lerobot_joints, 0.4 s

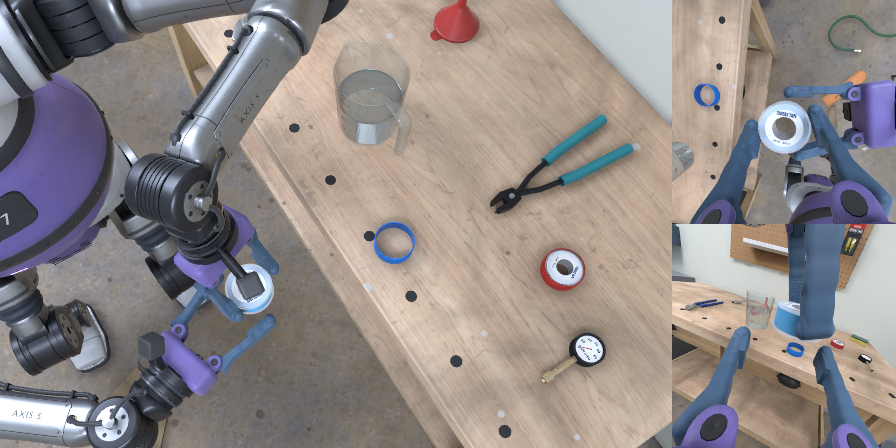R joints 60 -9 -59 53 -50 57 -81, 483 249 153, -31 95 0, 95 31 0, 80. L joints 120 51 -105 112 93 -89 82, 486 267 202, 29 12 -95, 39 -92 0, 58. Torso joints 220. Camera 743 234 984, -32 20 -93, 53 85 0
{"right_j1.pos": 60.5, "right_j2.pos": -9.4, "right_j3.pos": -58.9, "right_j4.pos": 53.1, "right_j5.pos": -49.5, "right_j6.pos": 57.1, "right_j7.pos": -81.5, "right_grip.pos": 80, "left_j1.pos": 120.3, "left_j2.pos": 51.3, "left_j3.pos": -105.0, "left_j4.pos": 112.2, "left_j5.pos": 92.6, "left_j6.pos": -88.8, "left_j7.pos": 81.7, "left_grip.pos": 58, "t1.pos": 220.5}

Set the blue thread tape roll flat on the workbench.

{"right_j1.pos": 60.3, "right_j2.pos": 0.0, "right_j3.pos": -56.7, "right_j4.pos": 59.2, "right_j5.pos": -47.7, "right_j6.pos": 61.7, "right_j7.pos": -79.6, "right_grip.pos": 80, "left_j1.pos": 117.2, "left_j2.pos": 58.0, "left_j3.pos": -109.5, "left_j4.pos": 104.3, "left_j5.pos": 87.7, "left_j6.pos": -83.7, "left_j7.pos": 69.2, "left_grip.pos": 46, "t1.pos": 220.3}
